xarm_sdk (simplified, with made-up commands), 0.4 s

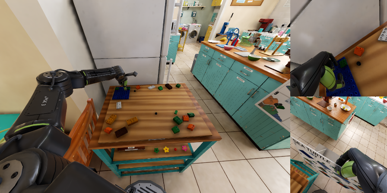R 478 -500 1289, 7 41 -91, 54 -78 -32, 0, tips 15 40 124, 21 53 125, 5 54 125, -13 52 121, -27 50 109. L 624 432 894, 1 0 -100, -87 -49 -1, 15, tips 17 -25 106, 17 -68 107, 6 -43 74, -10 -40 66, -21 -39 60. Base. Head 24 41. Camera 100 33 1364, 69 30 -66, 40 -92 0
right.set_servo_cartesian([478.1, -499.8, 1288.8, -160.9, -15.8, 29.0])
right.set_gripper_position(0)
right.move_thumb(15.4, 40.3, 124.1)
right.move_index(20.9, 53.5, 125.5)
right.move_middle(4.6, 53.5, 124.6)
right.move_ring(-12.7, 51.6, 121.0)
right.move_little(-27.3, 50.3, 109.3)
left.set_servo_cartesian([624.5, 432.3, 893.6, -179.3, -0.5, -60.6])
left.set_gripper_position(136)
left.move_thumb(17.3, -25.5, 106.2)
left.move_index(17.1, -68.2, 107.2)
left.move_middle(6.4, -43.4, 73.9)
left.move_ring(-9.5, -39.8, 66.0)
left.move_little(-21.3, -39.4, 59.5)
base.move(0.0, 0.0, 0.0)
head.move(23.5, 41.3)

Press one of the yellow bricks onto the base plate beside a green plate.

right.set_servo_cartesian([478.1, -500.3, 1289.1, -160.8, -15.8, 28.9])
right.set_gripper_position(4)
right.move_thumb(16.8, 58.5, 117.0)
right.move_index(19.9, 38.8, 118.7)
right.move_middle(4.7, 51.3, 123.5)
right.move_ring(-11.9, 50.2, 120.6)
right.move_little(-26.6, 50.0, 108.7)
left.set_servo_cartesian([549.5, 414.2, 899.8, -179.6, -0.3, -43.4])
left.set_gripper_position(132)
left.move_thumb(16.6, -26.2, 106.5)
left.move_index(16.8, -68.2, 107.1)
left.move_middle(6.4, -43.3, 73.8)
left.move_ring(-9.6, -39.9, 65.8)
left.move_little(-20.8, -39.5, 58.8)
base.move(-0.1, 0.1, 0.0)
